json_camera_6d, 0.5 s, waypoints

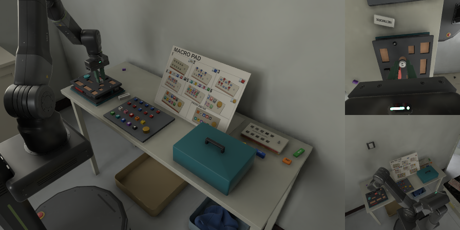R -377 -187 1319, 1 78 62, -66 47 -58, 20. Base. Camera 759, -1 -78 -62
{"arm": {"position": [-0.377, -0.187, 1.319], "rotation": [0.748, 0.406, -0.525, -0.664, 0.470, -0.581], "gripper": 0.020}, "base": [0.000, 0.000, 0.000]}

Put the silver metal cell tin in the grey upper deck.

{"arm": {"position": [-0.377, -0.174, 1.330], "rotation": [0.754, 0.401, -0.520, -0.656, 0.471, -0.590], "gripper": 0.000}, "base": [0.000, 0.000, 0.000]}
